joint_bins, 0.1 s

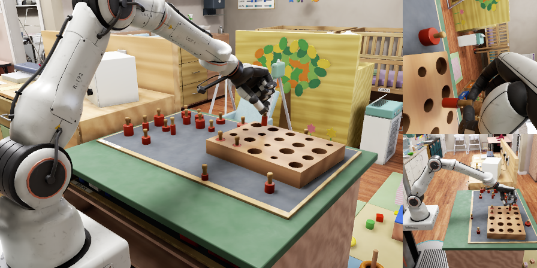R joints -3 31 86 -61 22 8, 845 -44 138, 27 -58 -77, 92 39 3, 2, tips 24 49 154, 26 80 157, 10 64 89, -15 61 80, -31 60 72. Torso joints 446. Base. Camera -171 -627 494, 70 62 -35, 65 -76 -3

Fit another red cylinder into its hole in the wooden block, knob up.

128 121 140 104 138 155 0 128 128 128 128 128 128 128 128 128 128 128 128 128 128 128 128 128 128 128
